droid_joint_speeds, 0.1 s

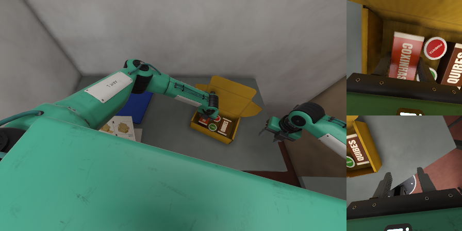R joints 38 64 -59 116 64 -83 61, 464 -345 198, 1 1 -100, -24 -97 -1, 55. L joints 68 2 -114 69 63 -55 69, 581 -63 46, 19 -4 -98, -21 -98 0, 54. Torso joints 843. Base. Camera 120 16 816, 47 14 -87, 27 -96 0

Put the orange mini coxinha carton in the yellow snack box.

[0.00, 0.00, 0.00, 0.00, 0.00, 0.00, 0.00, 0.50, -0.07, -0.04, -0.01, -0.12, -0.03, 0.02, -0.02, 0.44, 0.000, 0.000, 0.000, 0.00]
